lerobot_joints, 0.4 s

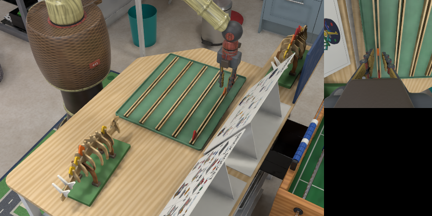R joints -25 60 19 47 0 54 99, 742 327 68, 0 0 -100, -96 -27 0, 26. Torso joints 294. Base. Camera 1472 -710 1171, -53 47 -71, 69 72 -3
{"j1.pos": -24.7, "j2.pos": 60.0, "j3.pos": 19.5, "j4.pos": 46.8, "j5.pos": -0.2, "j6.pos": 53.5, "j7.pos": 99.0, "grip.pos": 20, "t1.pos": 294.2, "forward.pos": 0.0, "left.pos": 0.0, "turn_left.pos": 0.0}

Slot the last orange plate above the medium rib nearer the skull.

{"j1.pos": -24.7, "j2.pos": 61.8, "j3.pos": 19.6, "j4.pos": 46.0, "j5.pos": -0.2, "j6.pos": 52.5, "j7.pos": 98.9, "grip.pos": 20, "t1.pos": 294.2, "forward.pos": 0.0, "left.pos": 0.2, "turn_left.pos": 0.0}
